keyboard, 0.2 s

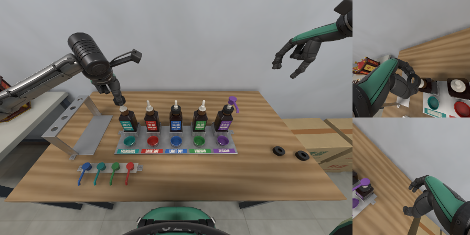R 372 183 390, 0 100 0, -21 0 98, 52, tips 15 13 124, 24 80 126, 6 80 126, -10 40 66, -21 39 59. L -226 289 367, 0 100 0, 51 0 -86, 33, tips 15 -21 125, 24 -69 125, 7 -69 125, -10 -42 56, -22 -41 51. Base. Head 0 41. Camera 517, 0 74 68, 100 0 0

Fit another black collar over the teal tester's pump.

R> x1 L> f19 x15
